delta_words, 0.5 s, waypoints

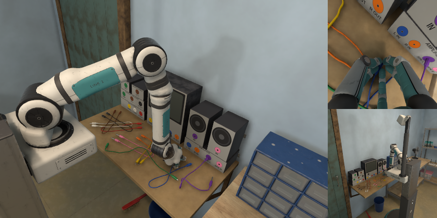R 127 824 790, 38 77 52, 62 20 -76, 18, tips 0 -16 147, 14 -5 146, 9 13 147, -11 15 148, -18 -5 148. Base. Camera 853, 4 55 83, 100 -7 0

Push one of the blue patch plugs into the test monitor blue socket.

R down 8 close 18t500500500i500500500m500499500r503485492l511509493 B500500500
